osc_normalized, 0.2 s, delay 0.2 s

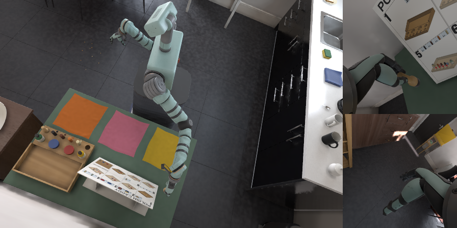R 377 -252 922, -16 0 -99, 99 0 -16, 81, tips 13 -10 103, 18 89 104, 3 90 105. L -194 709 938, 0 1 -100, 0 -100 -1, 9, tips 12 -28 105, 18 -48 106, 3 -51 105. Base. Camera -2 858 2214, -9 -44 -89, -97 -18 19

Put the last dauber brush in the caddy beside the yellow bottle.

[0.000, -0.002, 0.000, 0.000, 0.000, 0.000, -1.00, 0.000, 0.000, 0.000, 0.000, 0.000, 0.000, 0.000, 0.000, 0.000, 0.141, -0.199, 0.026, -0.004, -0.005, -0.148, 1.00, 0.000, 0.000, 0.000, 0.000, 0.000, 0.000, 0.000, 0.000, 0.000, 0.000, 0.000, 0.000]
